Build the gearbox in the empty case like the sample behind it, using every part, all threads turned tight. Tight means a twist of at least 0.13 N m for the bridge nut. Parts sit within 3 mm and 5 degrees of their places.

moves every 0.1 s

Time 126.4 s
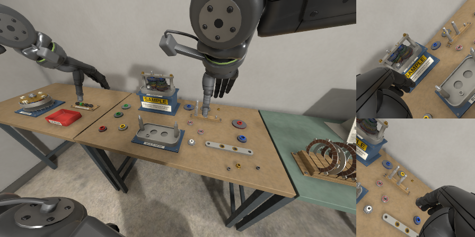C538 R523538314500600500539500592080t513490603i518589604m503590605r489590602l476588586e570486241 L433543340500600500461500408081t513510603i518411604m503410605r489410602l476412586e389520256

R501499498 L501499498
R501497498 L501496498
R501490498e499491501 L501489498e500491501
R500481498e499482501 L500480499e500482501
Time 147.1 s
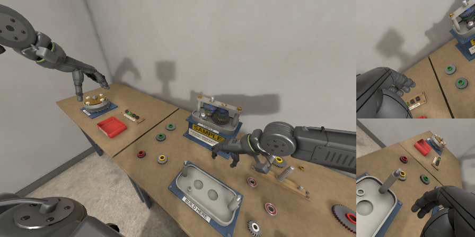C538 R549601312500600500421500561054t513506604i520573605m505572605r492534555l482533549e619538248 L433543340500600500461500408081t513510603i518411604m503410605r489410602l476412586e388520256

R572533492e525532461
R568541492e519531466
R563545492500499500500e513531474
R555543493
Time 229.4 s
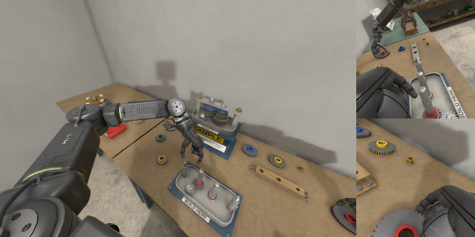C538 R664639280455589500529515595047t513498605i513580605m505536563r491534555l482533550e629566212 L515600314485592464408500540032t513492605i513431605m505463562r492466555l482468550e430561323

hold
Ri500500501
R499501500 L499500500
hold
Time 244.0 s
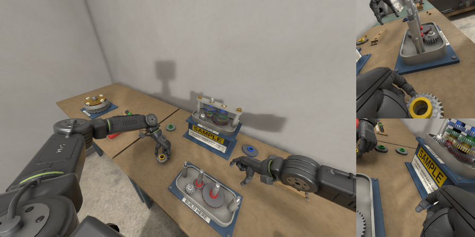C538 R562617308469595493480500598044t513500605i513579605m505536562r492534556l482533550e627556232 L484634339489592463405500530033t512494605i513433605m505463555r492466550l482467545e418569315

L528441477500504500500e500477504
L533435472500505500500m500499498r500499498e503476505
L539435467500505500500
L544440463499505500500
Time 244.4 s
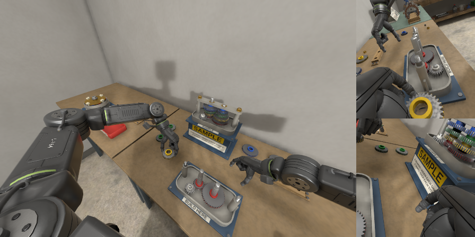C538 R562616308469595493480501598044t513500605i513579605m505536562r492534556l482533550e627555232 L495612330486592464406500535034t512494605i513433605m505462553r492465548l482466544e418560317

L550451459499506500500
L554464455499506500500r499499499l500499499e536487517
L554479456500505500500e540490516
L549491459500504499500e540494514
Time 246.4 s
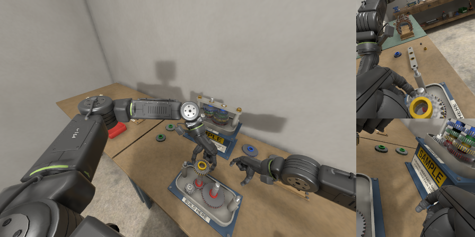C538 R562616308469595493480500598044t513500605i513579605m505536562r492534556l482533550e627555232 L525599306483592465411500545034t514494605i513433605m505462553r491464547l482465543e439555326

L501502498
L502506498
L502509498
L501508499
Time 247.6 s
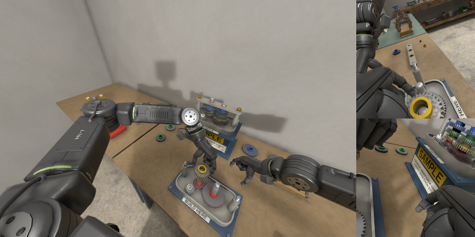C538 R562616308469595493480500598044t513500605i513579605m505536562r492534556l482533550e627555232 L526604306483592465410500545034t514494605i513433605m505462553r491464547l482465543e440558326

L500511499t500480498
L499519499e502507500
L499523499e503509500
L499525499e504510500
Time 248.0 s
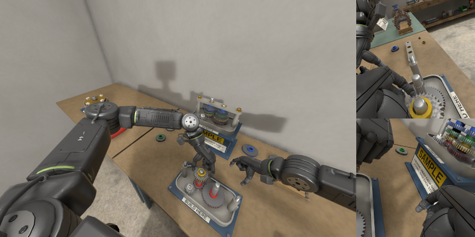C538 R562616308469595493480500598044t513500605i513579605m505536562r492534556l482533550e627555232 L526611305483592465411500545034t512494605i513432605m505462553r491464547l482465543e441561326

L499526499
L499526499
L499526499
L499524499
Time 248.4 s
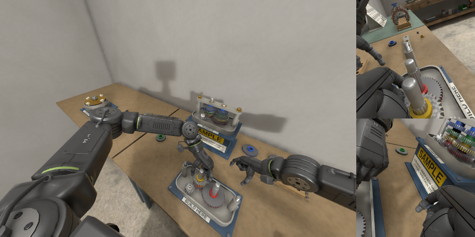C538 R562616308469595493480500598044t513500605i513579605m505536562r492534556l482533550e627555232 L526621305483592465411500545034t512494605i513433605m505462553r491464547l482465543e442565325

L500520499
L500514499t503480498
L500508499
hold
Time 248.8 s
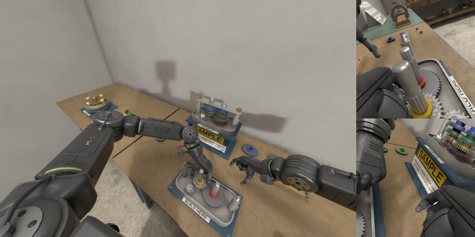C538 R562616308469595493480500598044t513500605i513579605m505536562r492534556l482533550e627555232 L526626305483592465410500545034t514494605i513433605m505462553r491464547l482465543e442569325

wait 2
Rt500499500m500500501
Rt500497500i502503500m500501510
Rt500493500i504507500m499512529
Rt500491499i506509499m499537540
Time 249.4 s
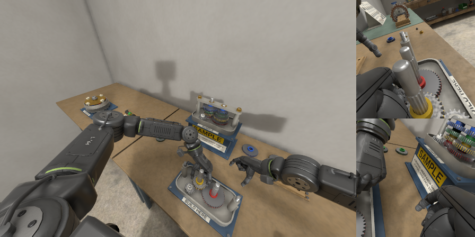C538 R562616308469595493480500598050t513497605i515582605m505537574r492534556l482533550e627555232 L526626305483592465411500545034t514494605i513433605m505462553r491464547l482465543e442569325

Rt500492498i505507499m500549531
Rt500496499m501541514 Lt500480498
Rm501522502
Rm501508499
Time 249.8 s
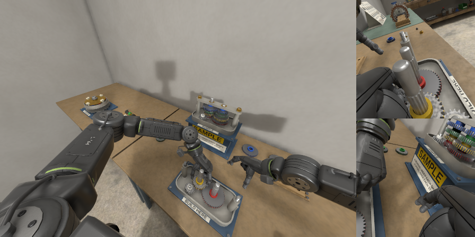C538 R562616308469595493480500598080t513489603i520589604m505587606r492534556l482533550e627555232 L526626305483592465411500545034t514494605i513433605m505462553r491464547l482465543e442569325

hold
R503499500500502499500t500502501i500499501m500500499 L499500499t500490500i500509499
R509498503501504499500t500509502i500496501m500496500r500500499l500500499 L499499499t501500500i500501500
R521496508501509497500t500503501i500498501m500497501r499500500l500499500 Lt500501500i500499500
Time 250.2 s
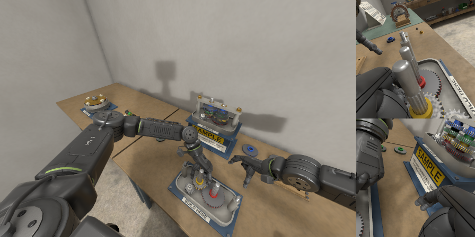C538 R563616308469595494482500598080t513492604i520587605m505588605r492534555l482533550e627555231 L526626305483592465410500545035t514495605i513432605m505462553r491464547l482465543e442569325

R535494513501514495500t500499500i501500500m500500501 L499498499t500501500i500499500
R549493518500520493500i500501500m500501500 L499494499t500502500i500498500
R557494521500524493500e501494495 L500487499t500502500i500497500
R561496523500526492500e500494500 L500479500t500504500i500496500
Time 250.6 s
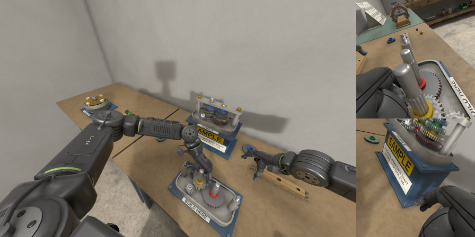C538 R579614315475597500504501600080t513491604i520588605m505587605r491534555l482532550e628554228 L526624305483592465411500545039t514497605i513429605m505462553r491464547l482465543e442568325

R562500523499526491500 L500473500t499501500i500495500m500501503r500500501l500500502
R562506524498526491500 L502472508501498500500t499499500m500501506r500502505l500501503
R562511524498527491500 L505477521502494499500m500501506l500502505e501486502
R561516524497527491500 L504482536503489499500m500500505r500501503
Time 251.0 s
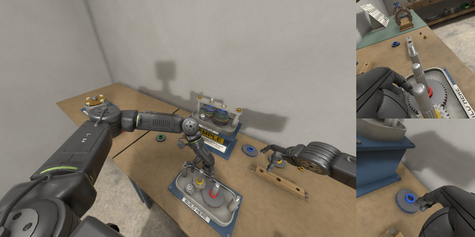C538 R602616324486599504535501593080t513491604i520587605m505587605r491534555l482532550e627554231 L527616309484593466409500542041t513498605i513425605m505464558r491466551l481466546e441563326

R560521524497527492500 L497487548504485498500m500500504r500500502l500500502
R555523522497525492500e489508530 L484493545505483498500l501500501
R549523520497522493500e486508533 L469500531505483498500r500500502l501500501e462494490
R539519516497518494500 L463504513504485499500l501500501e459497487
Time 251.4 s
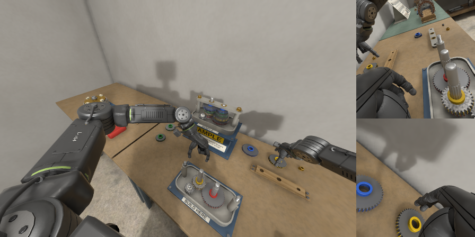C538 R623624332495600503562501578080t513491604i520587605m505587605r491534555l482532550e623556240 L523612324492595468403500523041t513497605i513425605m505464562r491466553l482467548e434560324

R528513511497514496500 L467504501503489499500r500500502l500500501e465498487
R518509506498509497500 L477504496502493500500l500500501e476500490
R511506503499506498500 L487503495e489499495
R506504502
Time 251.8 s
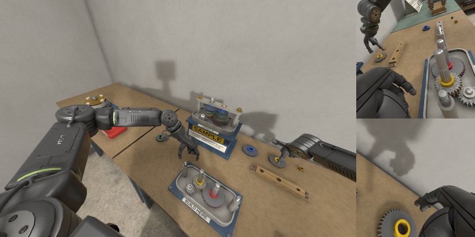C538 R632628335499600500573501569080t513491604i520587605m505587605r491534555l482532550e621559247 L514614324496595471401500513041t513497605i513425605m505464562r491466555l482467550e424560320

hold
hold
L499499499
hold
hold
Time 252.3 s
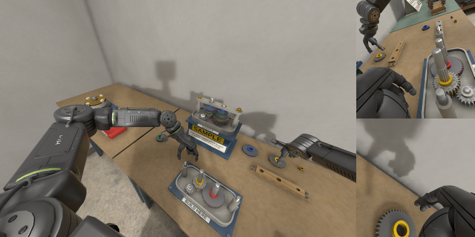C538 R633629336500600500573500568080t513491604i520587605m505587605r491534555l482532550e620559248 L514615324496595470401500513041t513497605i513425605m505464562r491466555l482467550e423560320

R501496500
R503494501
R504503502
R505516502
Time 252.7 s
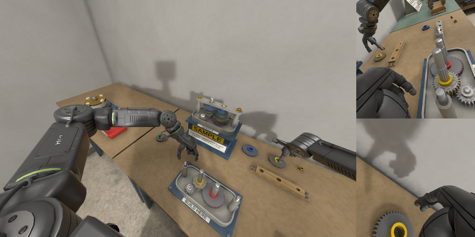C538 R634628336500600500573500568080t513491604i520587605m505587605r491534555l482532550e620559248 L514615324496595470401500513041t513497605i513425605m505464562r491466555l482467550e423560320

R503524502
R503524501500500499500 L500500499500499500500
R501520500
R500515499
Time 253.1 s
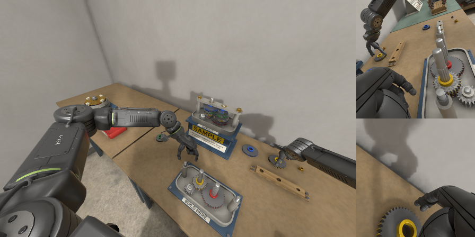C538 R635637337500600500573500568080t513491604i520587605m505587605r491534555l482532550e618564250 L514615324496595470401500512041t513497605i513425605m505464562r491466555l482467550e423560320

R499510499
R499506499
hold
hold
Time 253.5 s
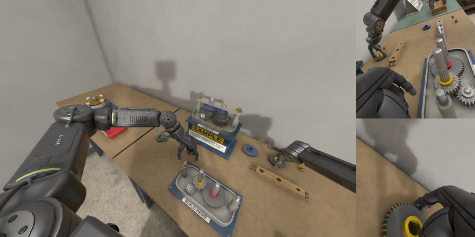C538 R635640337500600500573500568080t513491604i520587605m505587605r491534555l482532550e617566251 L514615324496595470401500512041t513497605i513425605m505464562r491466555l482467550e423560320

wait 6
Rt500507501i500495501m500495500
L499499499
Rt500506500i500496500m500495500
Rt500499500i500497499m500495500
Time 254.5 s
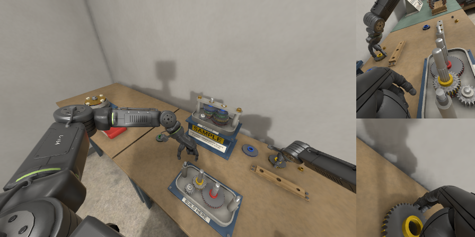C538 R635640337500600500573500568073t513496604i519582606m505583605r491534555l482532550e617566251 L513615324496595470401500512041t513497605i513425605m505464562r491466555l482467550e423560320

Rt500499500i500497499m500495500
Ri500496500m500495500
Rt500507501i500497501m500498500
Rt500519502i500492502m500493500r500500498l501501498
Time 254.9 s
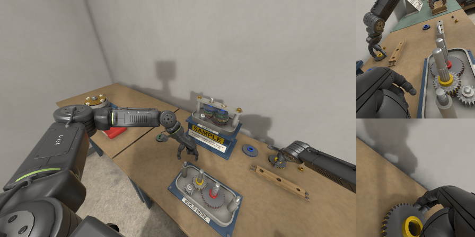C538 R635640337500600500573500568071t513495604i520579605m505579605r491534555l482532550e617566251 L513615324496595470401500512041t513497605i513425605m505464562r491466555l482467550e423560319

Rt501531500i499487501m500487499
Rt501533499i499484500m500485498r501500497
R500498499m500484498l501500498
R500497499i499484500r500500498
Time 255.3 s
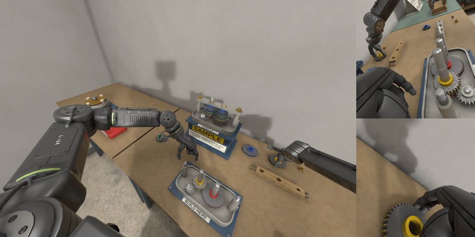C538 R635640337500600500573500568068t513498605i520579606m505579605r492534552l483533547e617566251 L513615324496595470401500512041t513497605i513425605m505464562r491466555l482467550e423560319

R499492499r500500498l500500498
R497485498r500500498l500500498
R488479494
R474477488r500500498l500500498
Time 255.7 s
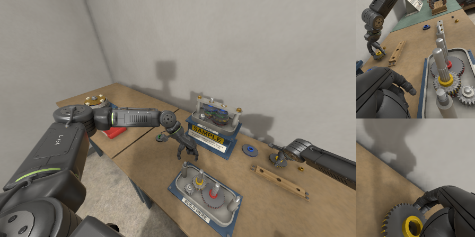C538 R632636336500600500573500568068t513498605i520579606m505579605r492533550l482533545e618564249 L513615324496595470401500512041t513497605i513425605m505464562r491466555l482467550e422560319

R458474481e509484487
R443473475e508483488
R434472471r500501498l500501499e506483491
R431472469e503486495
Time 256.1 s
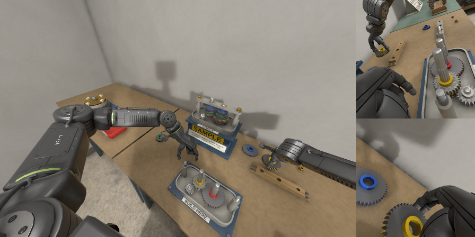C538 R612626328501600501573499568068t513498605i520579606m505579605r492534548l482534544e622558244 L513614324496595470401500512041t513497605i513425605m505464562r491466555l482467550e422559319

R430472468e499481503 Le502501501
R430472469e492468513
R430473468t502531498r499501499l500501499e484455522
R431473468e475446528
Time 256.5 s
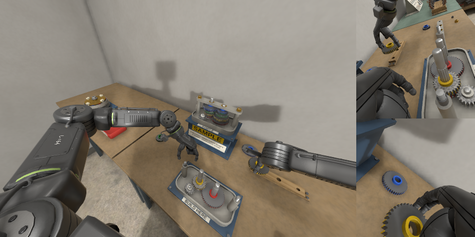C538 R587617317501600501573499568068t513498605i520579606m505579605r492535547l482535543e620548247 L513614324496595470401500512041t513497605i513425605m505464562r491466555l482467550e422560320

R431473468e465440532
R431473468e453436534
R431473468499500500500e441434532
R432473468e429434527
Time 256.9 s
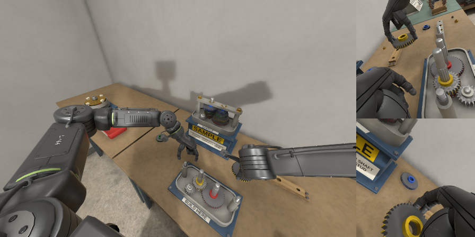C538 R563608306500600501573499568068t513499605i520579606m505579605r491535547l482535542e605526259 L513615324496595470401500512041t513497605i513425605m505464562r491466555l482467550e423560319

R435476469e427442519
R440481471e429453513
R450488475e443471509
R463495481e457484507
